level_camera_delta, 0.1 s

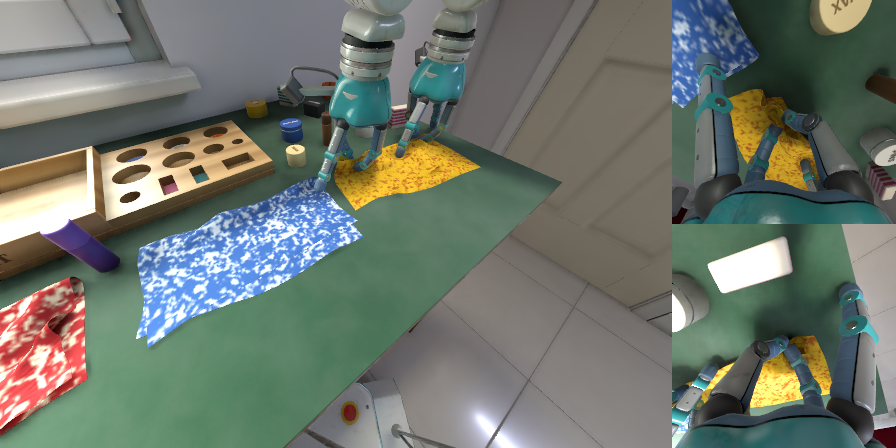R 161 210 420, -4 100 4, 78 6 -62, 0, tips 0 -2 124, 76 0 122, 0 8 122, -75 0 122. L 29 203 319, -4 100 4, -77 -6 63, 0, tips 0 5 124, 83 0 119, 0 -8 123, -75 0 122. Base. Head -8 48. Camera 1003, 0 74 67, 100 0 0

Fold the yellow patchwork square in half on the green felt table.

R500501500499500500500t500534467i501500500m500459455r500500500 L500500500t500465466i502500499m500542452r500500500
